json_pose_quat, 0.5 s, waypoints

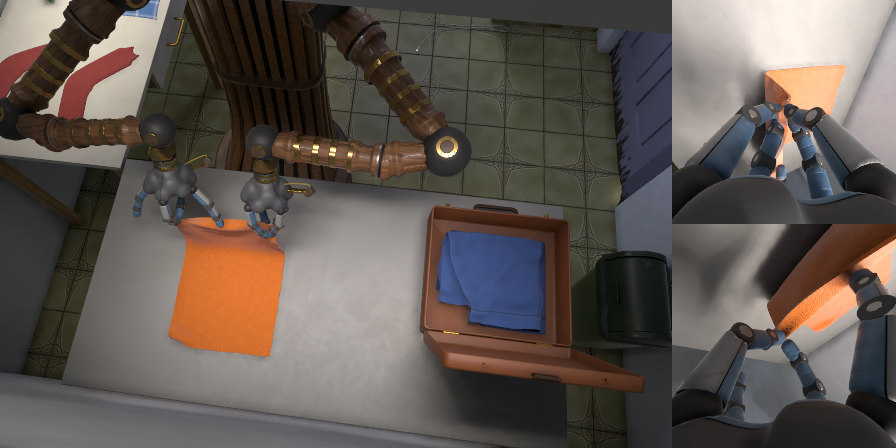R 539 -105 168, 45 0 -89, 89 2 45, 0, tips 0 -11 175, 116 0 177, 0 8 173, -115 0 177. L 534 147 165, 45 0 -89, 58 76 29, 0, tips 0 11 182, 13 -1 181, 1 -8 183, -13 5 180. Base. Camera 953 423 1477, -33 -7 -94, -15 99 -2
{"right": {"position": [0.539, -0.105, 0.168], "rotation": [0.163, 0.681, 0.696, 0.161], "gripper": 0.000, "thumb": [0.000, -0.011, 0.175], "index": [0.116, 0.000, 0.177], "middle": [0.000, 0.008, 0.173], "ring": [-0.115, 0.000, 0.177]}, "left": {"position": [0.534, 0.147, 0.165], "rotation": [0.215, 0.339, 0.912, 0.081], "gripper": 0.000, "thumb": [0.000, 0.011, 0.182], "index": [0.013, -0.001, 0.181], "middle": [0.001, -0.008, 0.183], "ring": [-0.013, 0.005, 0.180]}, "base": [0.000, 0.000, 0.000]}

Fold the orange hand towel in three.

{"right": {"position": [0.483, -0.106, 0.117], "rotation": [0.136, 0.686, 0.702, 0.134], "thumb": [0.000, 0.004, 0.164], "middle": [0.000, -0.012, 0.158], "ring": [-0.116, 0.000, 0.176]}, "left": {"position": [0.479, 0.146, 0.113], "rotation": [0.180, 0.342, 0.919, 0.072], "thumb": [0.000, -0.020, 0.161], "index": [-0.026, 0.000, 0.151], "middle": [0.000, 0.037, 0.152], "ring": [0.025, 0.000, 0.151]}}
